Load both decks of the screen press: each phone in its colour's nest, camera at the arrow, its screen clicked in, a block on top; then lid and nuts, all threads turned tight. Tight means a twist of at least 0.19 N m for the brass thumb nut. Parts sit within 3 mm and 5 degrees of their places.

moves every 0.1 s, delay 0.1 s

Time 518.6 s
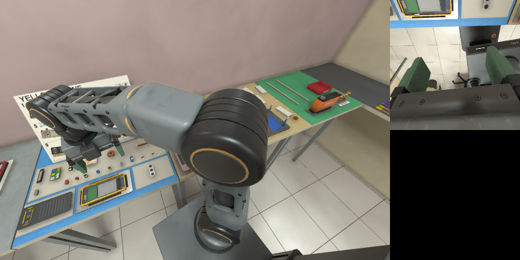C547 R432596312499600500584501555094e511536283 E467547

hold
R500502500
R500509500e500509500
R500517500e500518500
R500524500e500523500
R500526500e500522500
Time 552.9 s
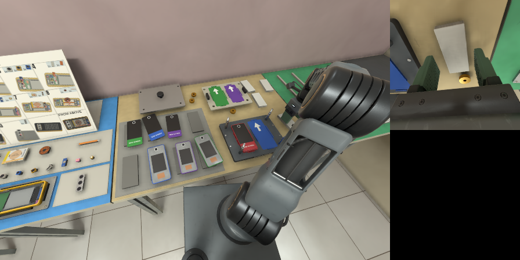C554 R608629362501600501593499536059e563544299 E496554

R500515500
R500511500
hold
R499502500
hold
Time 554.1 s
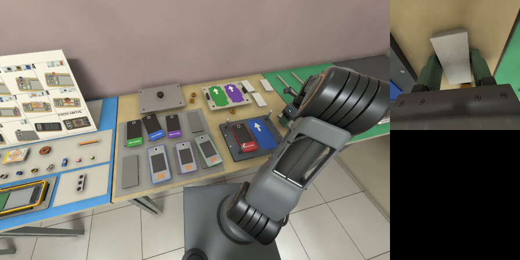C554 R608635362501600501593499536046e564546301 E496554

hold
hold
R500499500
R500493500
R500484500
R500473500
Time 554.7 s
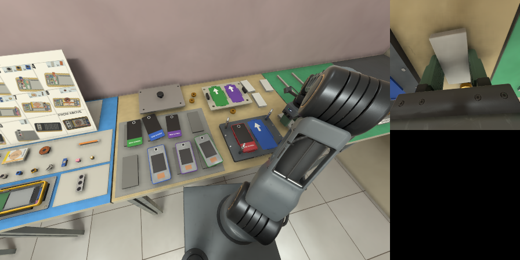C554 R608633362501600500593499536042e564545301 E496554

R499464500
R493457497
R484456494
R471463489500501501500
R462474484500502501500
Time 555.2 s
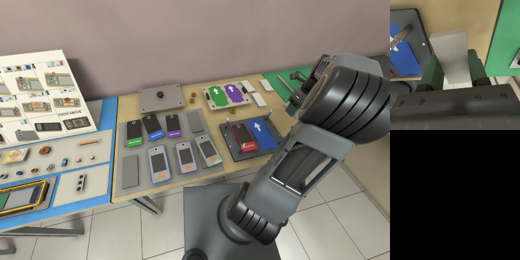C554 R603614360501600501593499536042e558541294 E496554

R455484481500503500500
R452493480500504500500
R450500480499504501500
R451505481499504501500
R452509481500503501500
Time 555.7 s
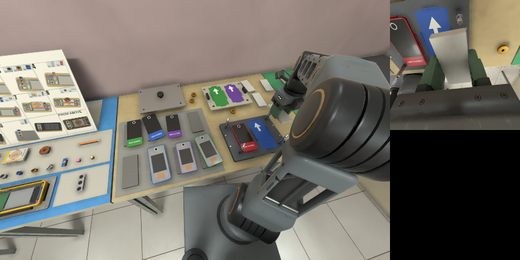C554 R580608350500600501595499530042e546535278 E496554

R452512480500503500500
R454517481500503500500
R457523483500503501500
R467528487
R477530490
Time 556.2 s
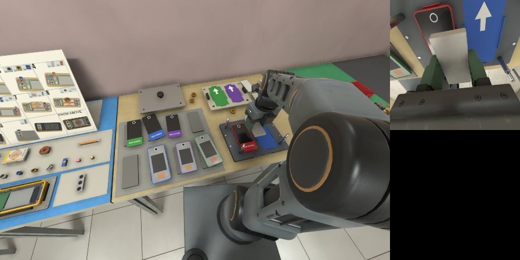C554 R556617341500600501597500525042e539533265 E496554

R488525495
R495518498500501500500
R498509500
hold
R500500500
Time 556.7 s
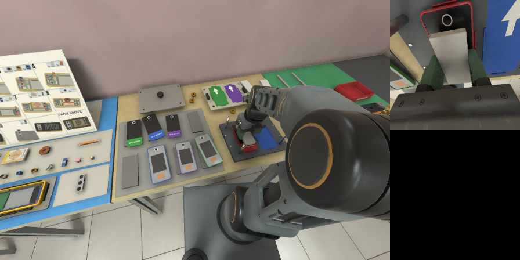C554 R552627339500600501597500524042e540533267 E496554

hold
R501501500
R500504500499499500500
R500507500
R500507500
R500506499
hold
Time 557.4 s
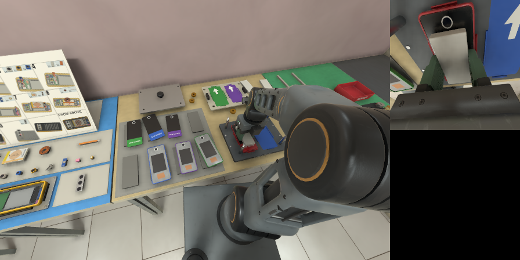C554 R552629339500600500597500525042e540533269 E496554

R500501500
hold
hold
R500500501
R501500502500501500500
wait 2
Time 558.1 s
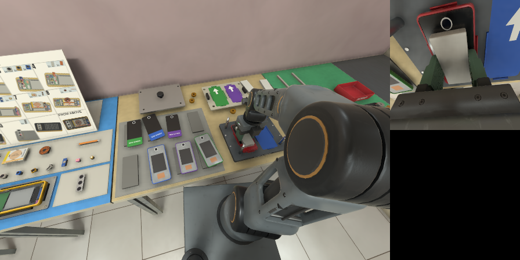C554 R552630339500600500597500525042e540534270 E496554

hold
R500500500500500500538
hold
hold
hold
hold
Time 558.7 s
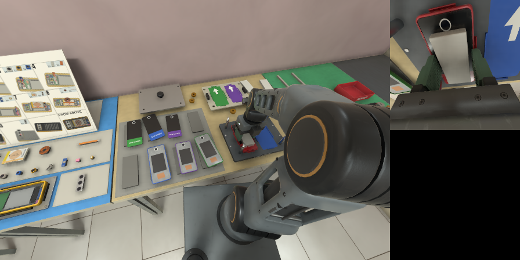C554 R552630339500600500597500524057e540534270 E496554

hold
hold
hold
R500496500
R500489500
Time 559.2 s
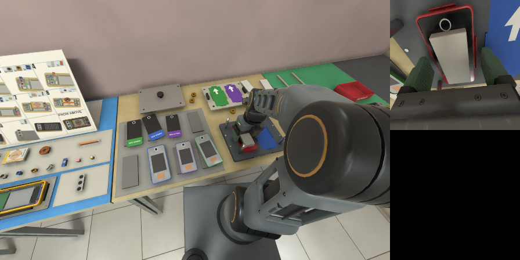C554 R552630339500600500597500524080e540534270 E496554

R495481499
R487476496
R475478491
R462485487500499500500
R453493484
